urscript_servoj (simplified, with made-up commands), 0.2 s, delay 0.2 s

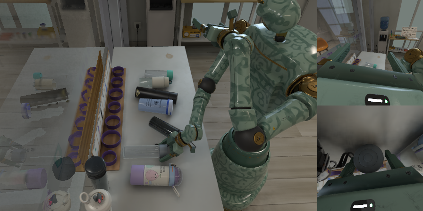R joints 43 -9 -63 59 10 -87 -74, 557 26 28, 66 -17 -73, 25 97 0, 83. L joints 88 19 -43 121 -111 57 -14, 350 -91 632, 3 -100 -7, -96 -1 -28, 110. Torso joints 318. Base. Camera 803 707 1074, -22 -68 -70, -96 29 2
right: servoj([0.7443, -0.1500, -1.1059, 1.0360, 0.1729, -1.5238, -1.2965])
right: rq_move(63)
left: servoj([1.5422, 0.3320, -0.7479, 2.1164, -1.9289, 0.9871, -0.2511])
left: rq_move(0)
set_torso([0.318])
set_base([0.000, 0.000, 0.0000])

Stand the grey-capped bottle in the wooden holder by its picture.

right: servoj([0.7435, -0.1511, -1.1056, 1.0362, 0.1727, -1.5255, -1.2963])
right: rq_move(126)
